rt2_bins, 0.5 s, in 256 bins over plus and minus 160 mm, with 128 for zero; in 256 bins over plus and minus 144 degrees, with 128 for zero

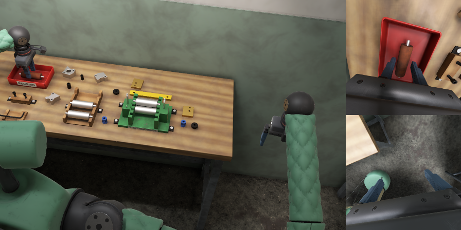R 510 -714 235, 0 0 -100, 0 -100 0, 110. L 757 411 42, 0 0 -100, -99 -13 0, 41. Base. Camera -305 -482 1228, 64 12 -76, 25 -97 6

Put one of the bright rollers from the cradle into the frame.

0 128 128 128 128 128 128 0 98 71 174 128 128 128 134 128 128 128
